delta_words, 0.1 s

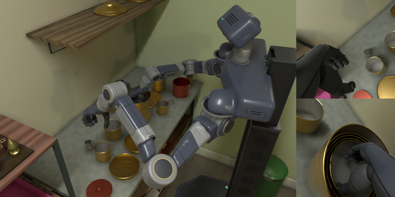R -72 874 1147, 12 99 0, -97 12 19, 64, tips 14 12 125, 21 89 125, 5 93 126, -13 95 122, -28 70 109. L -209 681 774, 0 100 0, 85 0 -53, 43, tips 15 -18 124, 21 -75 125, 4 -76 125, -12 -76 122, -28 -78 110. Base. Camera 970, -1 58 81, 100 1 0

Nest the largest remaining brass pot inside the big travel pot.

R right 1 up 21 tipaway 0 close 13t501505500i500486501m499490500r500488500l500497500 L right 0 open 1t500500500i500500500m500500500r500500500l500500500 B500500500
